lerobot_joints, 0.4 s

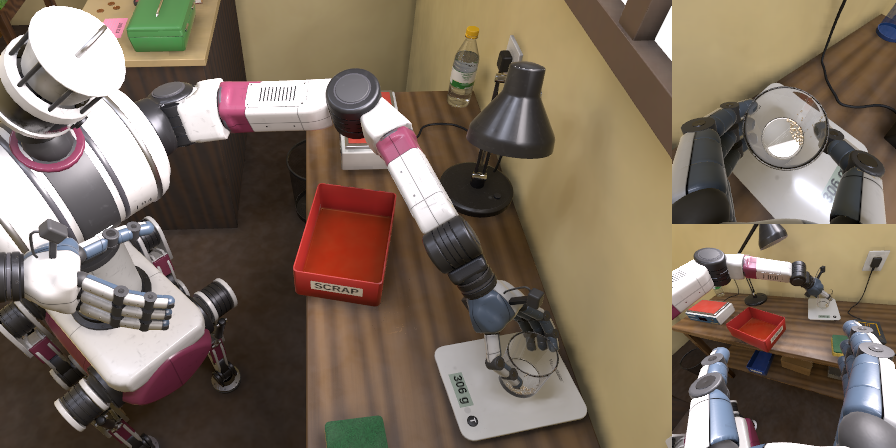R joints 159 60 77 144 86 25 -49, 478 -21 307, 40 84 -36, 90 -44 -1, 126, tips 0 -75 145, 23 74 147, 0 74 147, -23 74 147. L joints -51 139 -116 70 -109 -36 137, 903 348 86, 76 2 -65, 2 -100 0, 69, tips 0 45 145, 23 -38 146, 0 -42 147, -23 -40 147. Torso joints 77. Camera 948 -162 881, -45 48 -75, 73 68 0
{"right_j1.pos": 159.5, "right_j2.pos": 60.4, "right_j3.pos": 77.2, "right_j4.pos": 143.8, "right_j5.pos": 85.8, "right_j6.pos": 25.4, "right_j7.pos": -48.6, "right_grip.pos": 100, "right_thumb_x.pos": 0.0, "right_thumb_y.pos": -75.3, "right_thumb_z.pos": 145.1, "right_index_x.pos": 23.0, "right_index_y.pos": 73.6, "right_index_z.pos": 146.7, "right_middle_x.pos": 0.0, "right_middle_y.pos": 73.6, "right_middle_z.pos": 146.7, "right_ring_x.pos": -23.0, "right_ring_y.pos": 73.6, "right_ring_z.pos": 146.7, "left_j1.pos": -51.3, "left_j2.pos": 138.8, "left_j3.pos": -116.3, "left_j4.pos": 70.0, "left_j5.pos": -109.1, "left_j6.pos": -36.3, "left_j7.pos": 136.7, "left_grip.pos": 55, "left_thumb_x.pos": 0.0, "left_thumb_y.pos": 44.7, "left_thumb_z.pos": 144.7, "left_index_x.pos": 23.0, "left_index_y.pos": -38.4, "left_index_z.pos": 146.4, "left_middle_x.pos": 0.0, "left_middle_y.pos": -42.2, "left_middle_z.pos": 146.6, "left_ring_x.pos": -23.0, "left_ring_y.pos": -40.0, "left_ring_z.pos": 146.8, "t1.pos": 76.9}

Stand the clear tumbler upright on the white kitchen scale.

{"right_j1.pos": 159.6, "right_j2.pos": 60.4, "right_j3.pos": 77.3, "right_j4.pos": 143.9, "right_j5.pos": 85.8, "right_j6.pos": 25.5, "right_j7.pos": -48.5, "right_grip.pos": 100, "right_thumb_x.pos": 0.0, "right_thumb_y.pos": -75.3, "right_thumb_z.pos": 145.1, "right_index_x.pos": 23.0, "right_index_y.pos": 73.6, "right_index_z.pos": 146.8, "right_middle_x.pos": 0.0, "right_middle_y.pos": 73.6, "right_middle_z.pos": 146.8, "right_ring_x.pos": -23.0, "right_ring_y.pos": 73.6, "right_ring_z.pos": 146.8, "left_j1.pos": -51.1, "left_j2.pos": 138.7, "left_j3.pos": -116.3, "left_j4.pos": 70.2, "left_j5.pos": -109.1, "left_j6.pos": -36.4, "left_j7.pos": 136.7, "left_grip.pos": 61, "left_thumb_x.pos": 0.0, "left_thumb_y.pos": 48.6, "left_thumb_z.pos": 144.6, "left_index_x.pos": 23.0, "left_index_y.pos": -42.5, "left_index_z.pos": 146.6, "left_middle_x.pos": 0.0, "left_middle_y.pos": -46.4, "left_middle_z.pos": 146.9, "left_ring_x.pos": -23.0, "left_ring_y.pos": -44.2, "left_ring_z.pos": 147.1, "t1.pos": 76.8}
